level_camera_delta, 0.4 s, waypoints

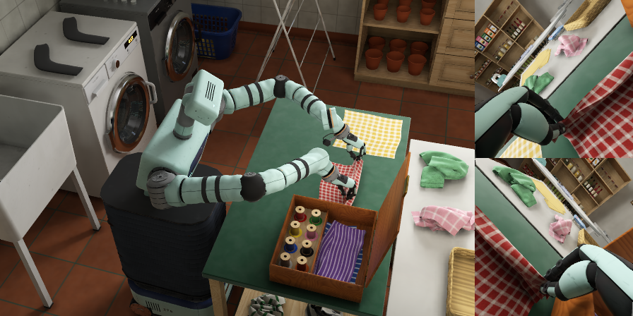R 323 1482 1317, 11 99 -3, 94 -12 -31, 0, tips 14 30 105, 19 40 105, 6 41 106. L 384 1480 1508, 12 99 -4, -95 12 30, 0, tips 13 -34 103, 17 -45 105, 4 -43 104. Base. Camera 1550, -4 69 72, 100 5 0

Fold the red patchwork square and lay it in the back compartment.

R474520508503500511500t501524490i497486493m499492496 L474520508503500510500t502485494i500511496m500503498 B500500500
